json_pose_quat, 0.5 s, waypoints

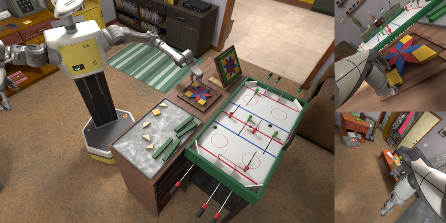R 376 -367 437, -1 0 -100, 91 -42 0, 104, tips 9 -10 133, 25 112 135, 7 113 135, -11 113 131. L 350 736 41, 7 2 -100, -92 -38 -7, 37, tips 12 -13 134, 16 -84 136, 7 -49 70, -11 -46 61. Base. Camera 1293 -21 1129, -56 30 -77, 47 89 0
{"right": {"position": [0.376, -0.367, 0.437], "rotation": [0.001, -0.843, -0.538, 0.003], "gripper": 0.104, "thumb": [0.009, -0.010, 0.133], "index": [0.025, 0.112, 0.135], "middle": [0.007, 0.113, 0.135], "ring": [-0.011, 0.113, 0.131]}, "left": {"position": [0.350, 0.736, 0.041], "rotation": [0.028, -0.831, 0.554, -0.021], "gripper": 0.037, "thumb": [0.012, -0.013, 0.134], "index": [0.016, -0.084, 0.136], "middle": [0.007, -0.049, 0.070], "ring": [-0.011, -0.046, 0.061]}, "base": [0.000, 0.000, 0.000]}

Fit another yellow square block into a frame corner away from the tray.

{"right": {"rotation": [0.002, -0.843, -0.538, 0.002]}, "left": {"position": [0.360, 0.738, 0.045], "rotation": [0.075, -0.829, 0.552, -0.052], "gripper": 0.035, "thumb": [0.012, -0.016, 0.134], "index": [0.016, -0.086, 0.136], "middle": [0.007, -0.047, 0.080], "ring": [-0.011, -0.043, 0.071]}}
